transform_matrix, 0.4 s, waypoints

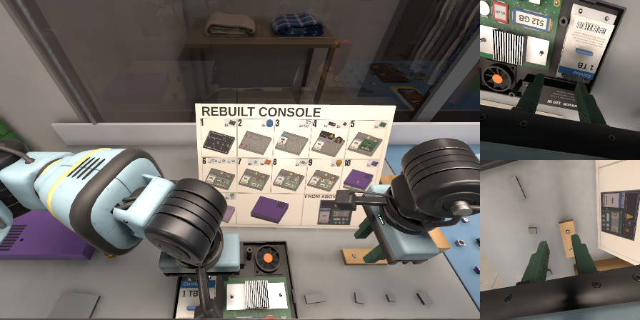R 319 -238 112, 0 0 -100, 100 2 0, 34. L 276 56 89, 0 -1 -100, -2 100 -1, 46. Base. Head 0 48. Camera 163 0 521, 68 0 -74, 0 -100 0
right matrix: -0.019 1.000 0.003 0.319 1.000 0.019 0.000 -0.238 0.000 0.003 -1.000 0.112; gripper: 0.034
left matrix: -1.000 -0.016 -0.003 0.276 -0.016 1.000 -0.010 0.056 0.003 -0.010 -1.000 0.089; gripper: 0.046
base: 0.000 0.000 0.000
head: 0.001 0.829

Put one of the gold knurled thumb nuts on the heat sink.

right matrix: -0.019 1.000 0.003 0.319 1.000 0.019 -0.001 -0.238 -0.001 0.003 -1.000 0.112
left matrix: -1.000 -0.008 -0.003 0.311 -0.008 1.000 -0.002 0.190 0.003 -0.002 -1.000 0.089; gripper: 0.042
